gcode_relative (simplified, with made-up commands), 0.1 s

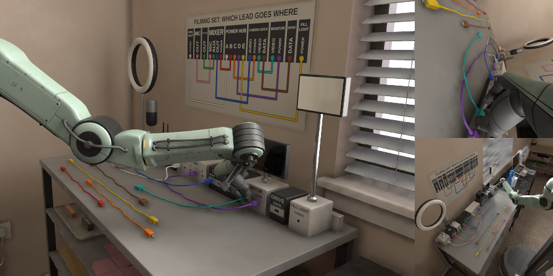R 734 -193 844, 55 14 -82, -18 98 5, 8, tips 19 37 149, 21 74 150, 8 54 75, -13 52 67. Base. Camera 209 -1006 1217, 44 87 -22, 89 -45 3

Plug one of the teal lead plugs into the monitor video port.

G91 G1 X-1.6 Y-0.2 Z1.9 A0.0 B0.0 C0.0 S9.8
M100 (thumb) -0.1 -1.5 0.1
M100 (index) 0.2 1.4 0.1
